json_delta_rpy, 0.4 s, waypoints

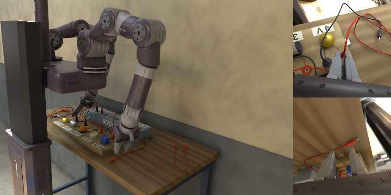R 100 -332 887, 13 43 -89, -96 27 -1, 33. L 192 199 889, -54 32 -78, 50 87 1, 10. Base. Camera -512 -1049 1348, 70 67 -25, 70 -71 5

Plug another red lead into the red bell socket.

{"right": {"position": {"x": -0.2, "y": 0.0, "z": -0.1}, "rotation": {"roll": 0.0, "pitch": -0.1, "yaw": 0.0}}, "left": {"position": {"x": 0.4, "y": -0.8, "z": -3.1}, "rotation": {"roll": -0.1, "pitch": -0.2, "yaw": 0.0}, "grip": 0.00}, "base": {"forward": 0.0, "left": -0.1, "turn_left": 0.0}}
